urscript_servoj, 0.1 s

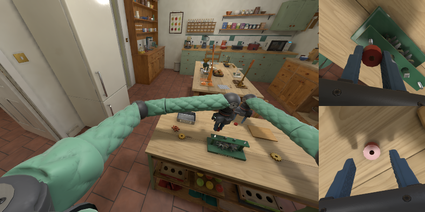R joints 69 35 -71 55 72 -85 -141, 1004 -406 852, 0 0 -100, -36 -93 1, 53. L joints 71 10 -76 94 71 -101 111, 716 -183 979, 0 0 -100, 52 -85 1, 28. Torso joints 724. Base. Camera 151 22 1499, 77 25 -59, 31 -95 -1
servoj([1.2121, 0.6072, -1.2450, 0.9598, 1.2555, -1.4887, -2.4567]) # right
rq_move(133) # right
servoj([1.2436, 0.1734, -1.3286, 1.6452, 1.2420, -1.7590, 1.9435]) # left
rq_move(190) # left
set_torso([0.724])
set_base([0.000, 0.000, 0.0000])

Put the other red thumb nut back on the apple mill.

servoj([1.2439, 0.1718, -1.3293, 1.6504, 1.2512, -1.7607, 1.9425]) # left
rq_move(255) # left
set_base([0.000, 0.000, -0.0005])
